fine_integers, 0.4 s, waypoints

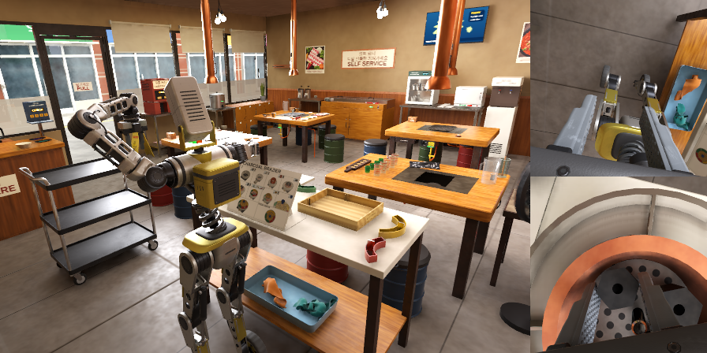R 436 -463 106, -21 36 -91, 86 51 0, 40. L 313 140 456, 0 0 -100, 0 -100 0, 46. Base. Camera -1083 805 798, 64 -69 -33, -74 -67 -3
43557,-46260,10649,-13650,-23911,-2937,3962,31266,14011,45567,31384,60,69,4562,0,0,0

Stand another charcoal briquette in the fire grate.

43558,-46259,10643,-13700,-23912,-2982,4962,31282,14034,45564,31364,260,91,4562,-24,-4,2
